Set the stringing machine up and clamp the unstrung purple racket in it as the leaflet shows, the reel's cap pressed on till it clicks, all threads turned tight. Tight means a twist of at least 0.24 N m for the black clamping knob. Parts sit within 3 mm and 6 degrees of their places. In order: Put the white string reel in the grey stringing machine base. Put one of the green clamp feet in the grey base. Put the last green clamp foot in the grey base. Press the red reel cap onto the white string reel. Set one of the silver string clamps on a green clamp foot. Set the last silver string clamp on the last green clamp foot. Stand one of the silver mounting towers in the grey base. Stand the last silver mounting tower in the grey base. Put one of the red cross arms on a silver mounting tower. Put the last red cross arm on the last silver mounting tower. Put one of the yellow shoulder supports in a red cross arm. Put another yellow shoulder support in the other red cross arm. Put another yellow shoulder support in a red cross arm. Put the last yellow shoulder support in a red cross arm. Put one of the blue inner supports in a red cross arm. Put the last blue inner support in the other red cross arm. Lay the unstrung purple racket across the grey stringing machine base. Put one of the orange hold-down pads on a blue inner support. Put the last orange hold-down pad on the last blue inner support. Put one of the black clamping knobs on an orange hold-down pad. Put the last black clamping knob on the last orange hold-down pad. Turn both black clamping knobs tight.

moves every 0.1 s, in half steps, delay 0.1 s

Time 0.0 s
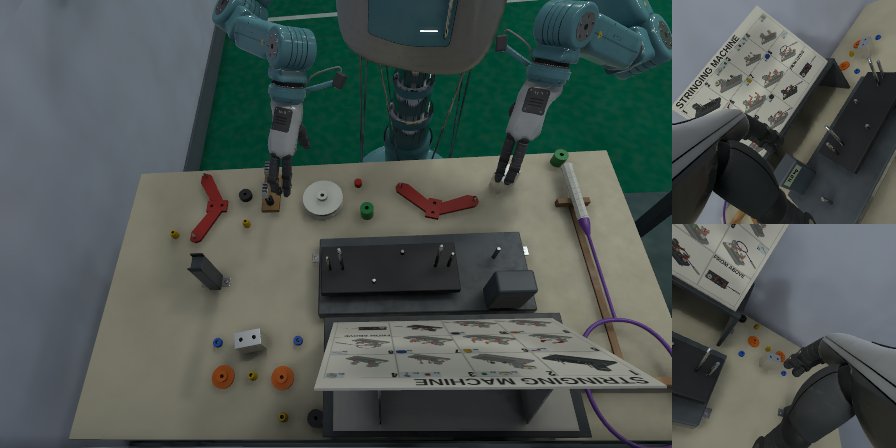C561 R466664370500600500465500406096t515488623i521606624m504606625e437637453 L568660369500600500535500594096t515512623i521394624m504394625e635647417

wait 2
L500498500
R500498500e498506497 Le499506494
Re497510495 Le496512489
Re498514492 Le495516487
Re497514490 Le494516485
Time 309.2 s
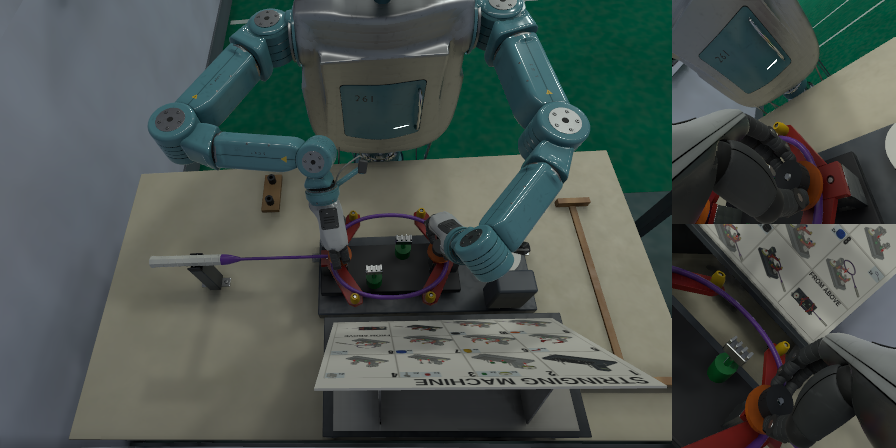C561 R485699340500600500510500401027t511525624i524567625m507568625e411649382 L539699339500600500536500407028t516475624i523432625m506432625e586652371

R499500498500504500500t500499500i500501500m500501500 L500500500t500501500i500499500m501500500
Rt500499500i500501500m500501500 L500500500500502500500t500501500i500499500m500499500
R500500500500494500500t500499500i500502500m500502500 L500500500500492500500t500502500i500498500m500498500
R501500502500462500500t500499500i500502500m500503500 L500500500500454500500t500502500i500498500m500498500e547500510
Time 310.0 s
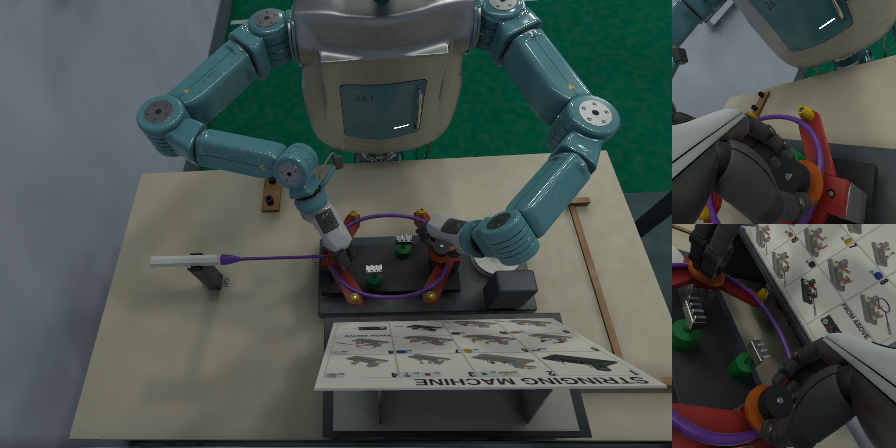C561 R485699340499600500556501417035t511521624i525571625m507571625e405648387 L539699339501600500582499443036t516479624i524429625m506428626e600653375

R499498498499418498500t504505500i499498500m500497500 L501500502501392502500t499500500
R499498498499450498500t504506500i499496500m500496500 L501498502499396503500
Rm500496500 L500498500499400503500
Rt501500500i500496500m500496500 L500498500499406503500i500499501
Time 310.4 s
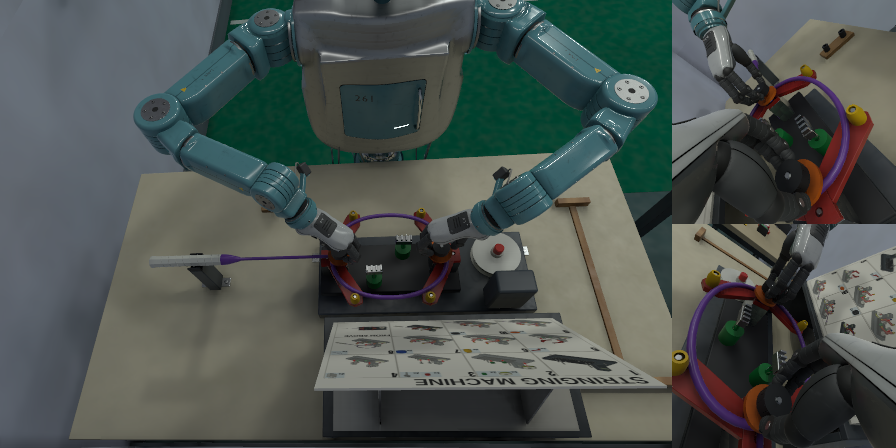C561 R485699339500600500587500451031t514523624i524569625m506569625e403648389 L539699339501600500599499516036t515479624i524429625m506428626e617651384

R501502502500502500500t501510498i499497499m500497499 L499500503499412503500
R501502502500510500500t502521494i499492498m499492497 L498500501499430503500t500495500i500504500m500505500e512500509
R500502500500526500500t504532489i498487496m499488494 L500498500501462502500i500506500
R500500500500538500500t505530490m499487495 L502500499i500506500m500505500
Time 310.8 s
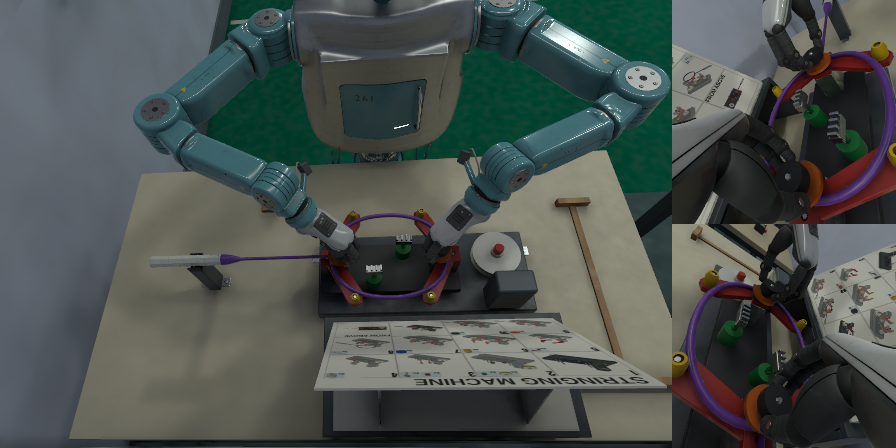C561 R485699340500600500585500447028t513524624i524568625m506568625e403648389 L539699340500600500575500566033t515477624i524430626m506430626e623648388

R500500500500544500500i498487496m500486495 L500500500500500500500i500502499m500502499
R502500499500546500500 L500500500500516500500t501485496i499507498m500507497
R502500499500546500500t510529490 L502502499500542500500t503474492i498512496m499512495
R499500498500544500500 L502500499500564500500t503471490i498515496m499514494
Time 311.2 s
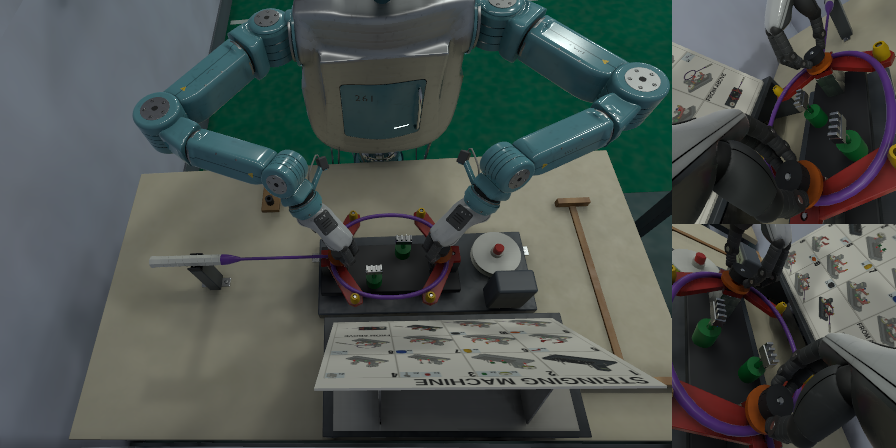C561 R485699340500600500564500424026t508526623i524567625m507568625e403648389 L539699340500600500579500561029t515475624i524431625m506432625e622649388

R498500497500544500500 L500500500500572500500t502472490i498516495m499515494
R498500497501546502500t513528491i497489497e521494484 L500500500500568500500
R498500497501548502500 L498500501500560500500t500473491m500514495
R499500498498546501500t515526492i497490497m499487495 L498500501500552500500
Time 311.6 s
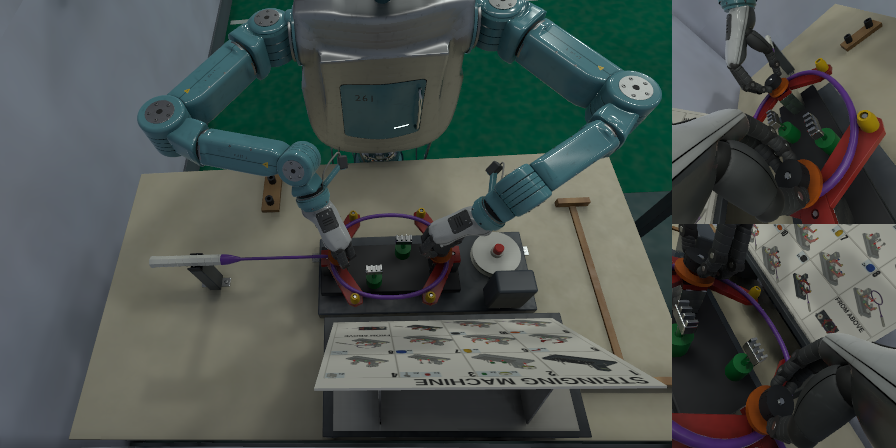C561 R486699340500600501538500408026t507526623i525566625m507568625e406648386 L539699339500600500598500517027t517474624i524432625m505432625e620652386

R501500502500546500500t515526492 L498500501500548500500
R503500501500538500500t515524492i498490497m499491496 L500500500500548500500t499474491i498514496m501512495
R505500502500520500500t516523493m499492497 L500500500500550500500
Rm499494498 L498500501498550501500t498475492i498513497m501511496
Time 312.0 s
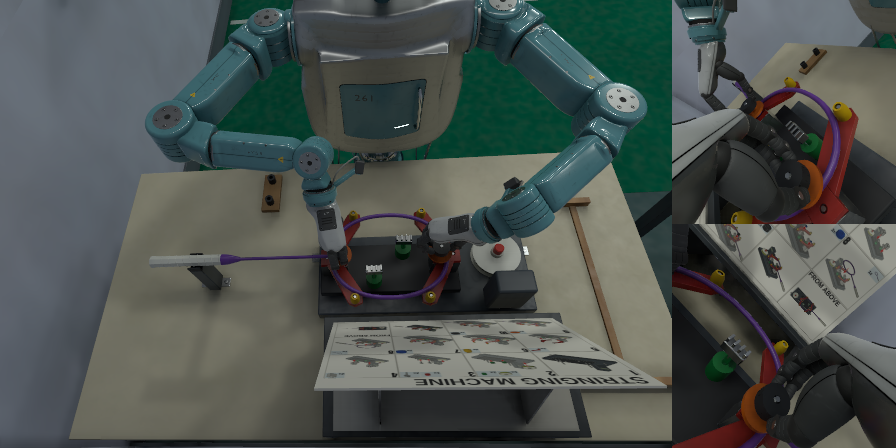C561 R484699339500600500510500401024t508527623i524567625m506564623e410648383 L539699339500600501598500482027t518474624i524432625m506433625e614654382

L498500501498548501500t497476492
Rt517522493i498489497 L499500503499548498500
L501500502499550498500t496477492i498512496m500510496e455492477
L501500502500550500500t495477493
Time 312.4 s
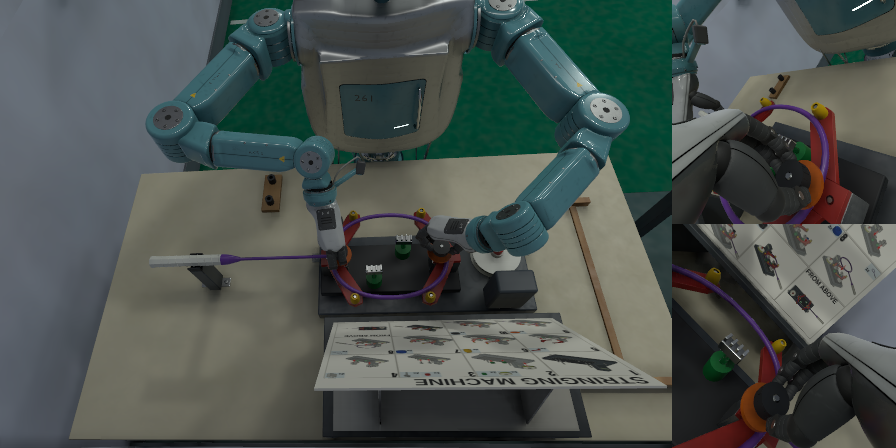C561 R484699339500600500509500400024t509527623i524567625m506564624e411648383 L539699339500600500586500450027t518475624i524432625m506433625e606655377

L501500502500550500500t495478493i499512497m500509497
L501500502499550498500t494477493i499512497m501510497
L501500502499550498500t494476492
L501500502499550498500
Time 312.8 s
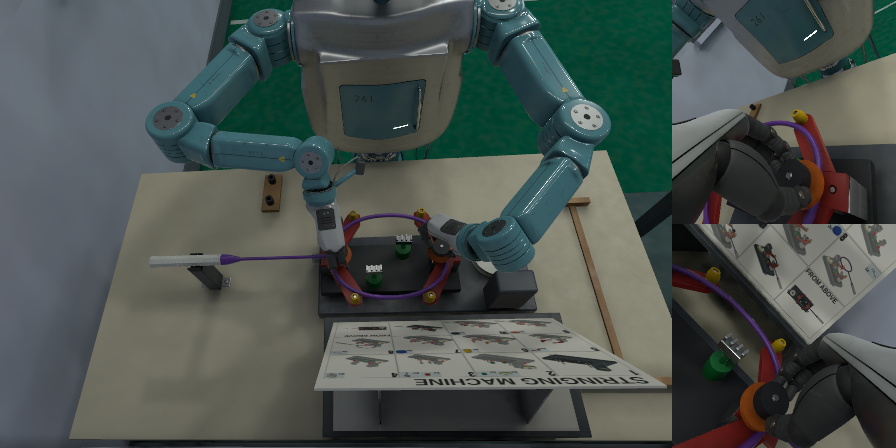C561 R484699339500600500509500400023t510527623i523568625m505563623e410648383 L539699339499600500564501423027t519475624i524432625m505434625e596654373

L503500501499550498500
Rm500496499 L504500503499542498500t491477493m501508497
L504500503499524498500
hold
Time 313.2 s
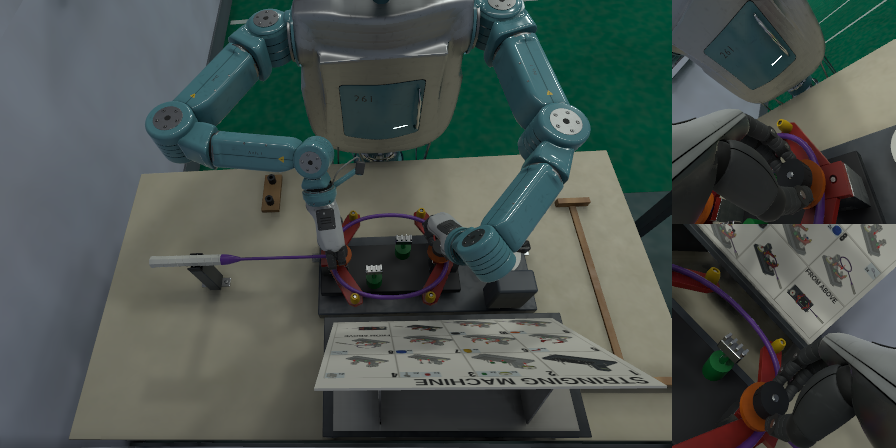C561 R484699339500600500509500400023t510527623i523568625m505563624e410648383 L539699339499600500539501408027t520475624i524432625m506435625e587653371

L505500502t489477492i499511497m501507497
Rt516521494i498488497m500497499
Rt511517496i499491498 Lt495482495i499508498m500507498
R513500502502500499500t505506499i499496499m500499499 Lt497493498i500503499m500503499
Rt500499500i500501500m500501500 L502500499500504500500t501501500i500499500m500501500
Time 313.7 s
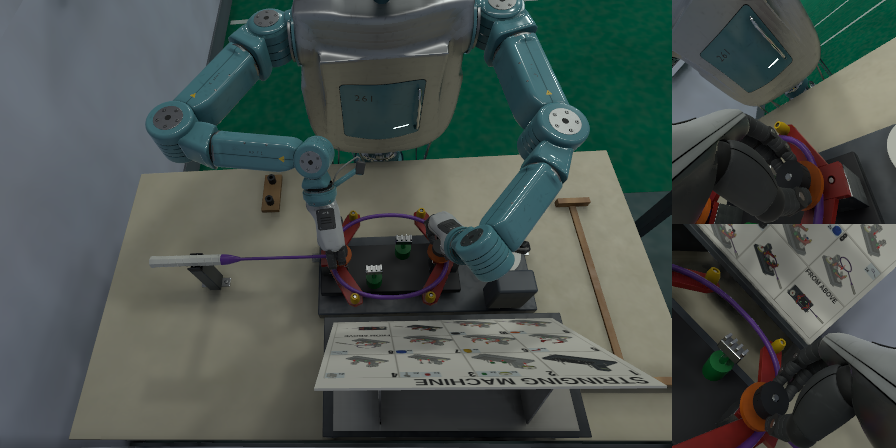C561 R484699339500600500509500400024t510527623i523568625m505563624e410648383 L539699340500600500538500407028t518475624i524432625m506433625e586653371

R511500503t501499500m500501500 Lt500501500i500499500m500499500
R508500502502498499500t502499500i500502500m500502500 L502500499499500498500t500502500i500498500m500499500
R505500502502468499500t502499500i500502500m500502500e482492513 L503502501499470498500t499502500i500498500m500498500e531496506
R504500503500432500500t503498500i500504500m500503500 L502502499500434500500t500503500i500497500m500498500
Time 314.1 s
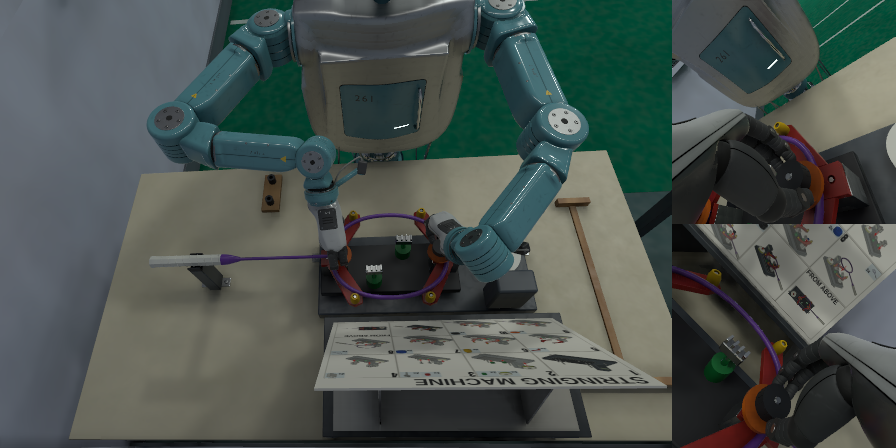C561 R485699339500600500509500400029t507524623i523569625m505566624e411648382 L539699339500600500537500407032t520477624i524430625m506431626e585653371

R502500503500414500500t503498500i500503500 L502500499501414502500i500498500m500498499
R501500502502410499500i500501500 L500498500501410502500m500499499
R500500500501412497500t500499500i500498500 L501500502501410502500e589502535
R499498498499416498500t505501501i501500500m501502501 L501498502501414502500t495498500i500502500m500501500
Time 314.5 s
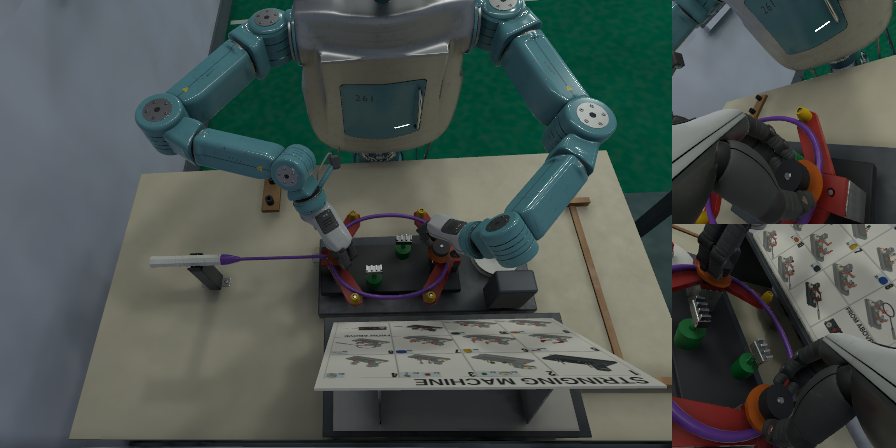C561 R485699340499600501560501420034t510521623i523573625m505569624e404647388 L539699339501600500579500439037t520480624i524428625m506429625e601655375

R499498498499442498500t505504501i501496500 L501498502501440502500t495495500i500505500m500504500
R502500499 L500500500t496495500
Rt501501500i500496500 Lt499495500i500505500m500499500
R500502500500502500500t501501500i500501500 L501500497500502500500t500496499i500502499m500501499
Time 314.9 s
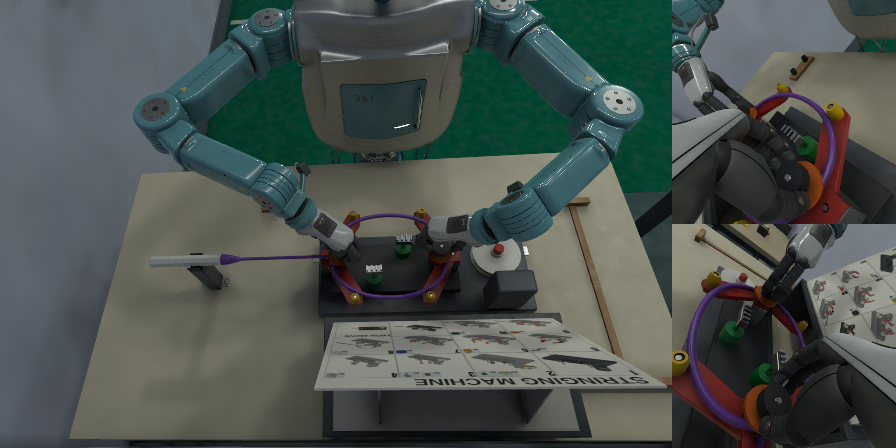C561 R485699340500600500587500451032t514523624i524570625m506571625e403648389 L539699340500600500597500477031t515477625i524431625m506431625e612654381

R500502500500516500500t501510498i499496499m500495499 L502500499500516500500t501485496i499506498m500506498
R500502500500532500500t503522494i499491498m500490497 L500500500500532500500t502479494i498510497m500510497
R500500500500542500500t504531490i498486496m500486495e500486500 L500500500500542500500
R500498500500544500500 L500500500500544500500t500479494i498512497m500510497
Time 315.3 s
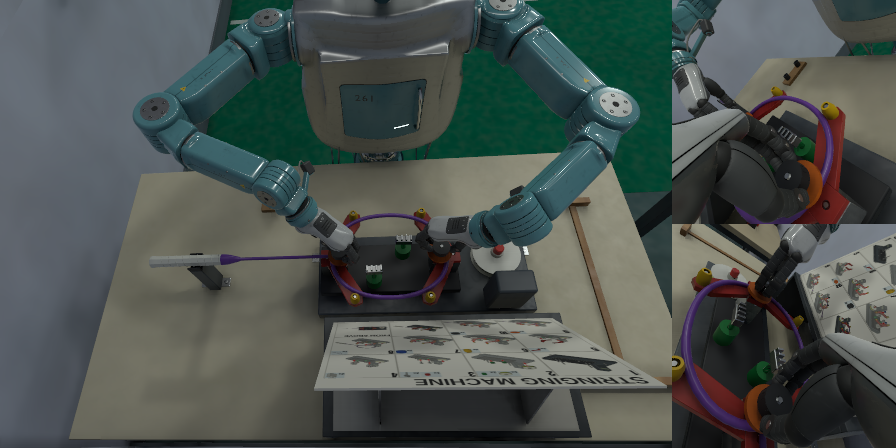C561 R485699340500600500581500441029t513524624i524568625m506568625e402648389 L539699339500600500594500467028t517475624i524431625m506431625e609654379

R502498499498544501500t507530490i498486496m499487495 L500500500500544500500t498476492i499513496m500511496
R502498499498544501500t509529490 L501500502500546500500t497474491i499515496m500512496
R502498499500546500500t511529490 L501500502500546500500t495473491i498516496
R502498499500546500500t513528490 L500500500500546500500t494473491i498515496e453488483
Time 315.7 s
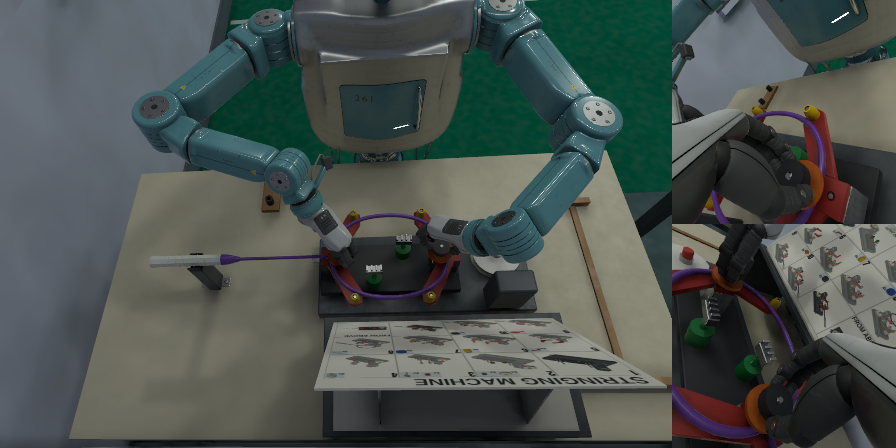C561 R485699340500600500559500419026t508526623i525567625m506568625e403646388 L539699339500600500579500439026t522474624i524432625m506433624e601655375

R499498498500546500500t516527491i497488497m499488496 L499500498499546498500t493474491
R499498498500546500500t517526492i496489497m499489496 L499500498499544498500t491475491m500513495
R498500497501546502500t516525492i496490497 L499500498499544498500t489476491i498513496
R498500497501546502500t516523493i496491497e531494478 L499500498500544500500t487478491m501512495
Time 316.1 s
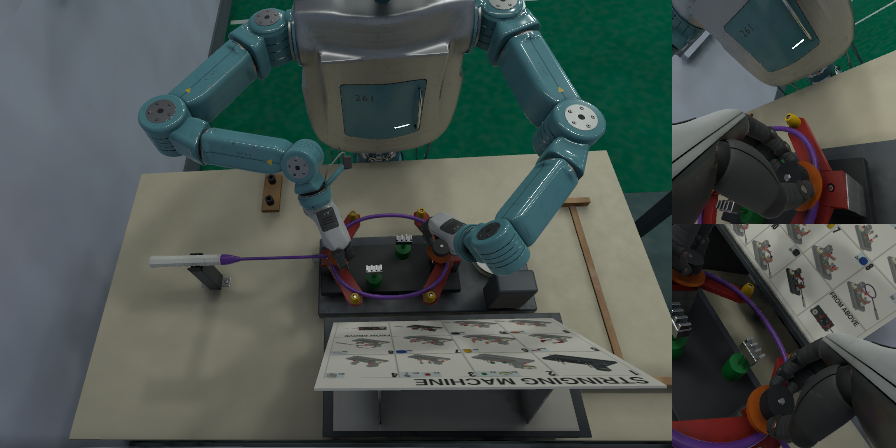C561 R486699340501600500531500405026t508527623i526566625m506569625e407647385 L540699340500600500556501417024t525472624i524433625m505432625e592653372

R495500496498534501500m500489496 L496500497498532501500t485479492
R495500496t517522494 Li499510497
R502500499500504500500t515523493 Lt484481493
hold
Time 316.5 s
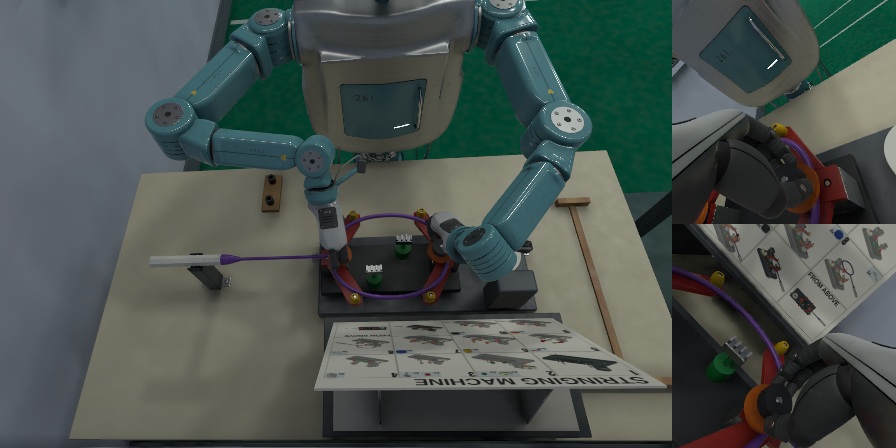C561 R485699340500600499510499400027t511526624i524568625m506567625e411646383 L540699340500600501537501407021t525470623i523435624m506432625e587653371

Lt483482493i499508498
Rt509515497i499493498m500495498
R502500499502502499500t502502500i500499500m500499500
Rt500499500i500501500m500501500 Li499507498m501512496
Rt501499500i500502500m500501500
R502502499500488500500t501499500i500502500m500502500
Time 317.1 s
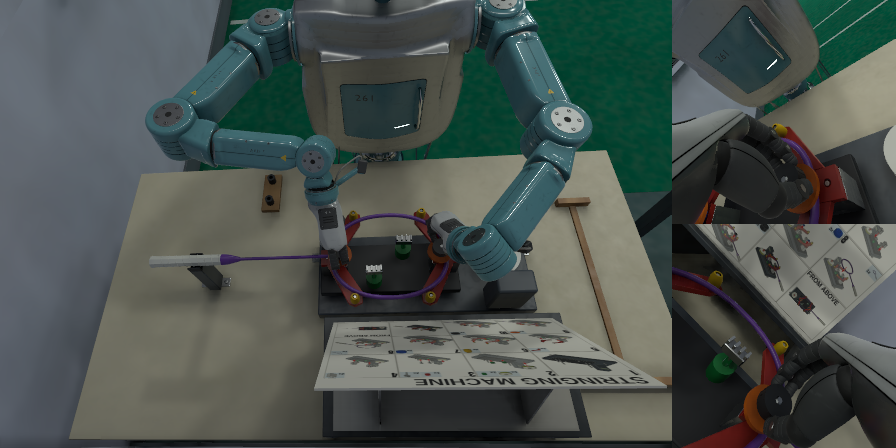C561 R485699340500600500509500400029t509524624i524568625m506568625e411646383 L540699340500600501537501407021t524470623i524436625m506432625e587653371

R500502500501454502500t501498500i500503500m500502500 Lt483483494
R497502499501424502500t501498500m500503500
R497502499500412500500t501498500i500501500e460496531
R497502499501410497500t502498500m500501500 Lt484484494i500505499m500512496
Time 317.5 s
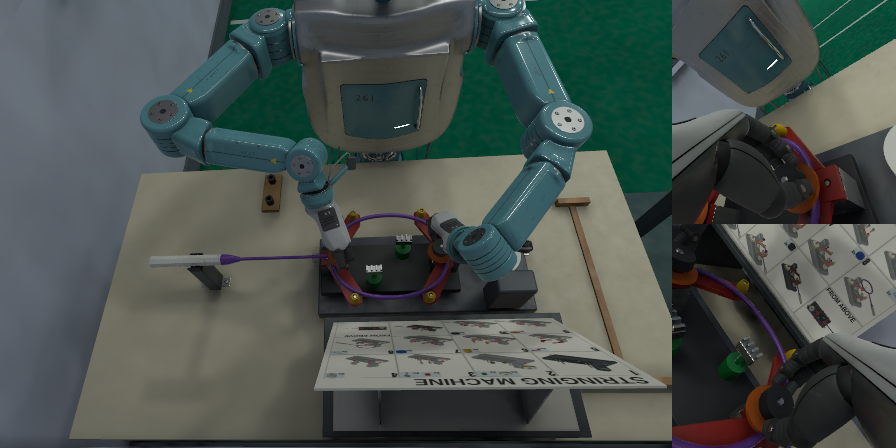C561 R486699340499600500538501407035t510522624i524571625m506571625e407646386 L540699340500600501537501407021t524470623i524436625m507432625e587653371

R498500497501412497500t503499500
R497498495499424498500t504505500i500497500m501497500 Lm500511496
R498498497499456498500i500496500m501496500
Ri500496500m500496500 Li499504499
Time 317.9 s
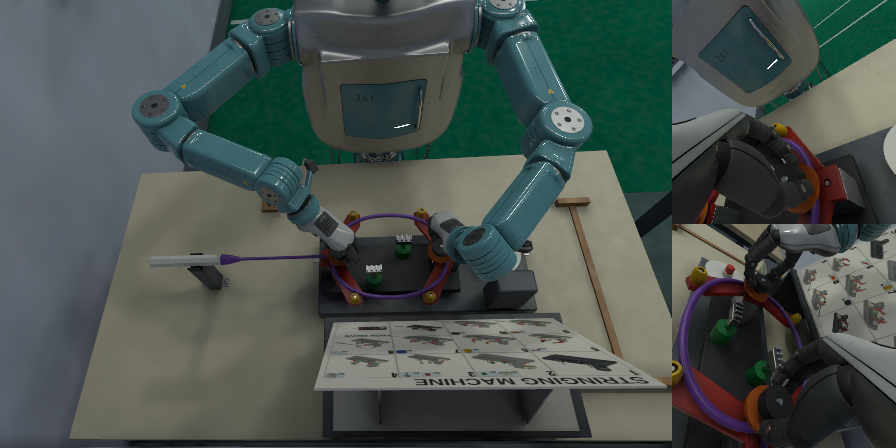C561 R485699340499600500584501446035t513521624i524571625m506572625e403646389 L540699340500600501537501407021t524470623i525436625m507431625e587652371

R500502500502500499500t501499500i500496500m500495500
R500502500500508500500t501502500i499499500m500499500
R497502499500524500500t502514497i499495499m500495498
R497502499500536500500t503526493i498490497m499491496
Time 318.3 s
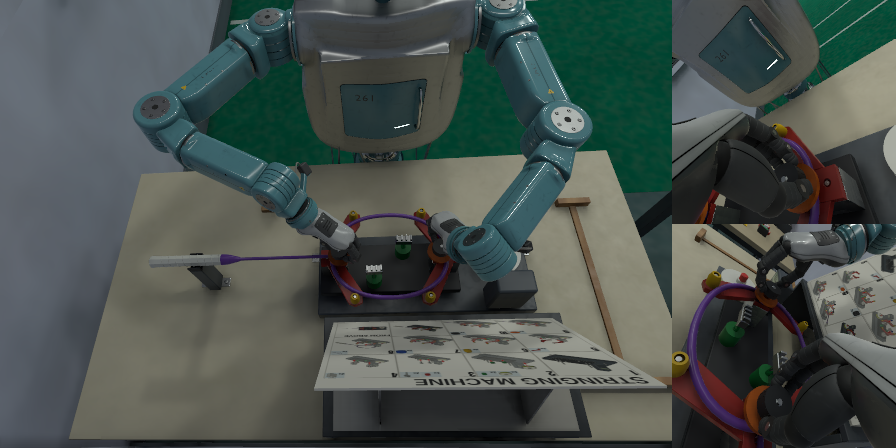C561 R486699340500600500586500450031t514521624i524567625m506568625e403647389 L540699340500600501537501407021t524470623i525436625m506431625e587652371

R497500499500542500500t504531490i498487496m499487495
R499500498500544500500i498487496
R498500497500546500500t508530490i498486496m500486495e508490493
R498500497500546500500
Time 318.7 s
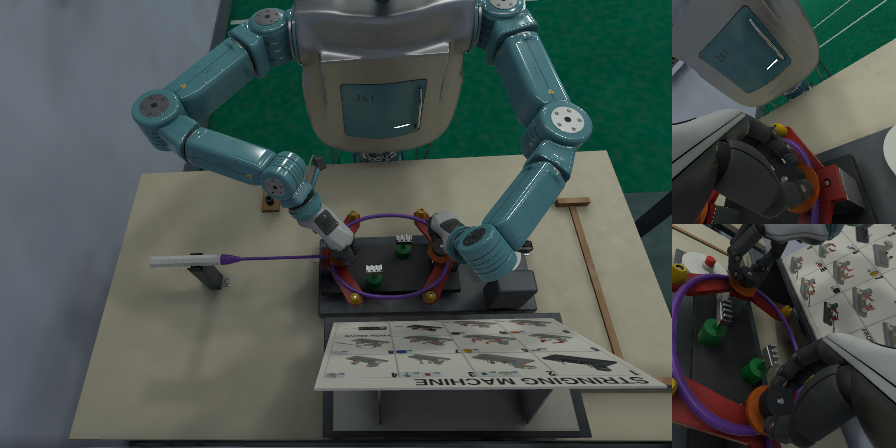C561 R486699340500600500569500428027t509525624i524566625m506568625e403646389 L540699340500600501537501407021t524470623i525436625m506431625e587652371

R498500497500546500500t512529491
R496500497500546500500t514527492i497489497
R500500500500544500500t515525493m499488496
R500500500500546500500t516523493i497490497m499490496
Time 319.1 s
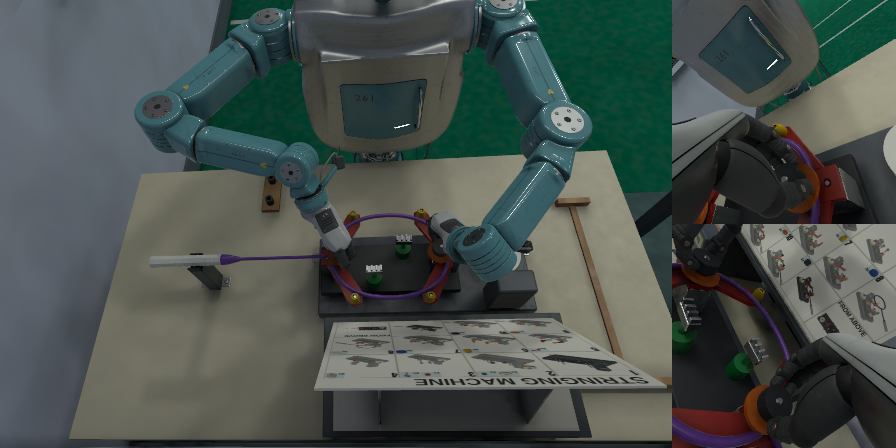C561 R485699339500600500542500409025t507526623i525566625m507566625e405645387 L540699340500600501537501407021t524470623i525436625m506431625e587652371

R500500500502546499500t518520494i497491497m499491496
R504500503502540499500t518518495m499493497e529494479
R508500502500524500500t517517496m499496499 L491500496498502501500
R508500502500508500500t516518495
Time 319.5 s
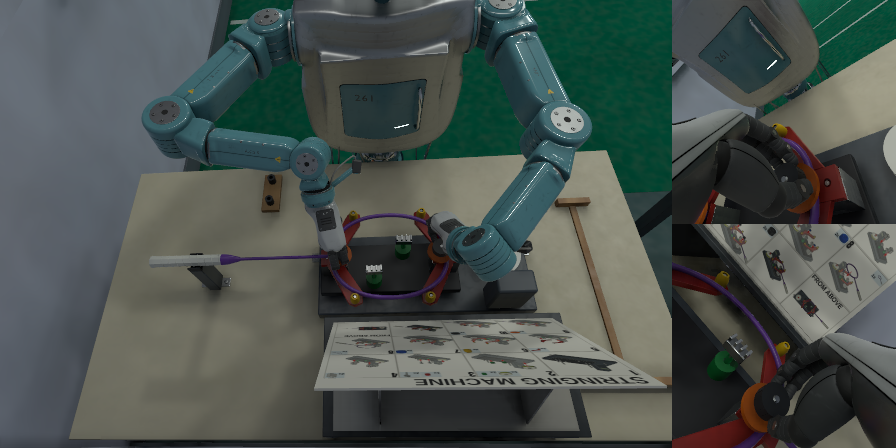C561 R484699339500600500513500401024t508526623i525567625m506564624e410645383 L540699340500600501537500407021t524470623i525436625m506431625e587653371

R505500502t516521494i497488497m500494498
hold
Rt512520495i498489497m500494498 Lt490486496m500511496
Rt507509499i499495499m500497499 Lt494494498i500502499m500505498
Rt500499500i501500500m499500500 Lt500501500i500499500m500499500
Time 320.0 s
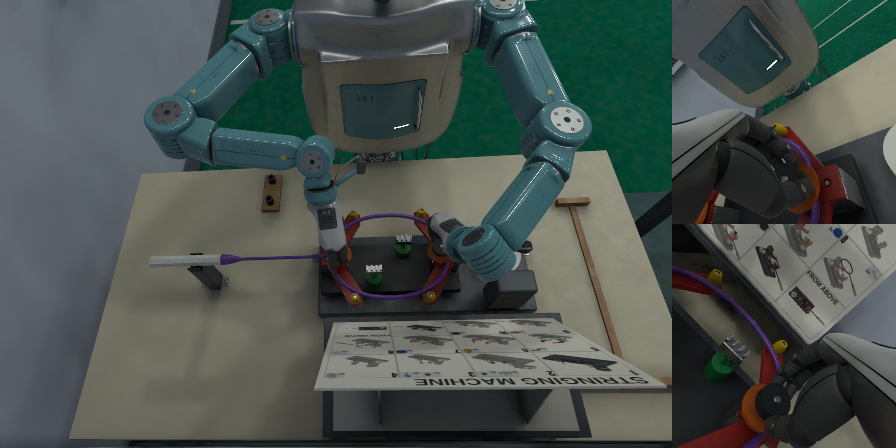C561 R484699339500600500509500400025t510526624i524567625m506565624e411645383 L540699340500600501537500407021t525470623i525436625m506431625e586653371

Rt500499500i500501500m500501500 Li500499500
Rt501499500i500502500m500502500 Lt498502500i500498500m500498500
Rt501499500i500503500m500503500 Lt497502500m500498500
Rt501497500i500504500m500504500 Lt497504500i499497500m500496500
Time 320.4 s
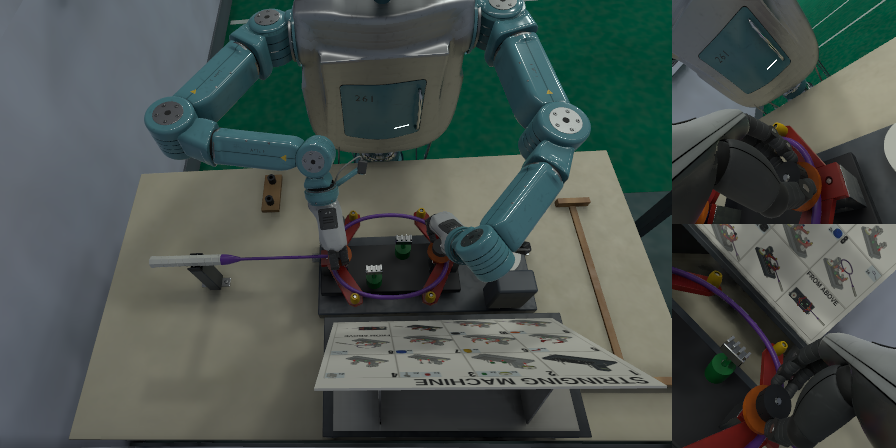C561 R485699339500600500509500400030t508523624i525569626m505567625e411645382 L540699340500600500536500407026t527472623i526433625m507429625e586652371

Rt504494500i500506500m500508500 Lt492508501i499492500m500494500
Rt507494500m501507500 Lt490509501i499491500m500497500
Rt505497501i499503500 Lt491507501i499493500
Rm501501501 Lt495503500i499498500
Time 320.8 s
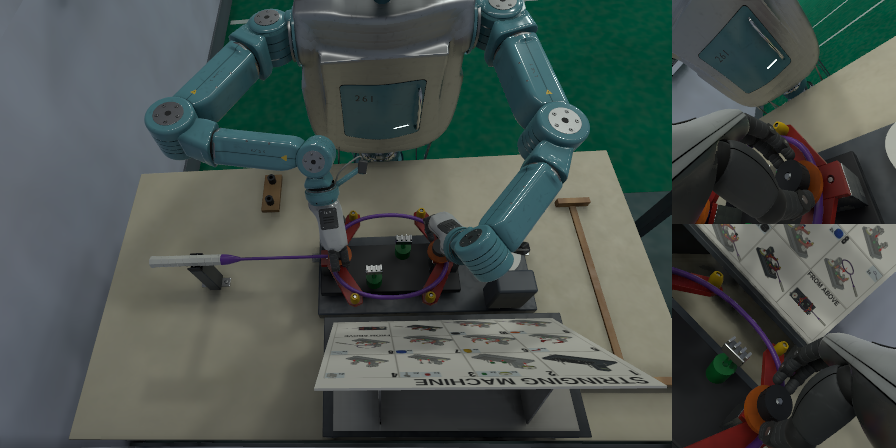C561 R485699340500600500509500400042t513517624i525575626m506575625e411645382 L539699339500600500536500407041t518481624i525424625m507424625e586652371

Rt501501501 Li499501500
Rt501501500 Lt500499500
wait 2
R497466504500496500500m500501500 L502466503500496500500t500502500i500499500m500498500
R492434511500488500500t500494500i500506500m500506500 L509432511500488500500t500507500i500494500m500494500
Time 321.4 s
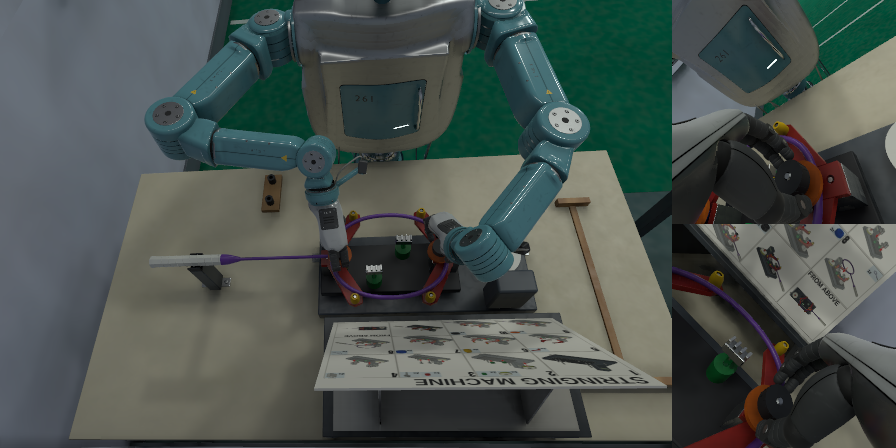C561 R485699340500600500509500400042t515518625i524575626m507575626e411645382 L539699339500600500537500407042t515481624i523424625m507425625e586652371

R477422536500476500500m500507500 L524422535500476500500m500494500e571468515
R461432561500468500500 L540434560500468500500e604476531
R453444575500464500500i500502500 L551444575503464501500e617484545
R452452578503464501500 L553450578503464501500
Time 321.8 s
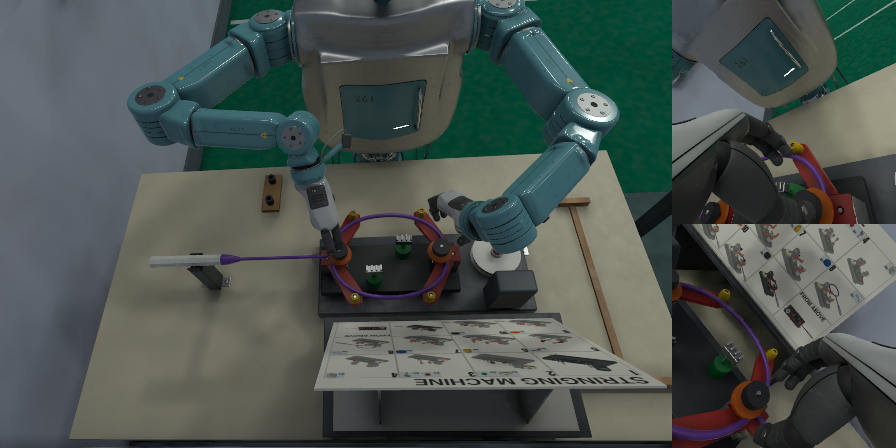C561 R480685346500600500524500403053t515513625i524581626m507581626e403639389 L544685346500600499550499413054t515488624i524419625m507419625e599647374

R456460568503470501500 L546462570503470501500
R464468555502476499500 L536470556503476501500
R479482532502486499500 L522482531503486501500
hold
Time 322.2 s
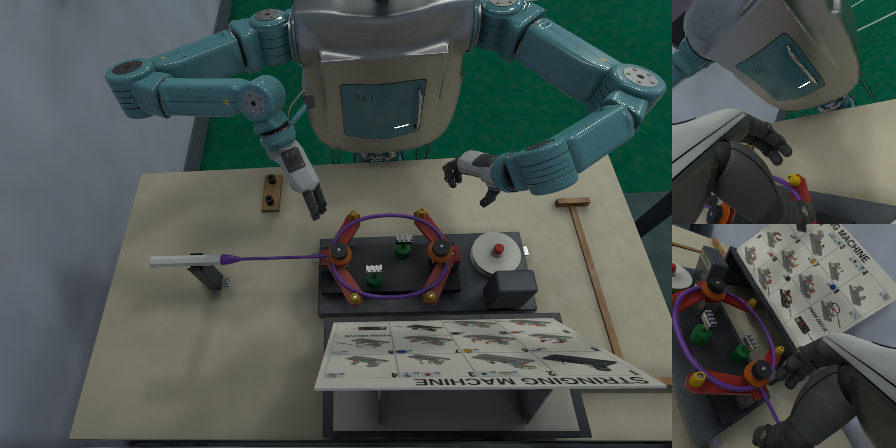C561 R471676361500600500545500411054t515512625i524581626m507582626e390637404 L553676361500600500568500427055t515488624i524419625m507418625e618645385

L500500500500498500500
hold
L500500500500500500500
R498500501
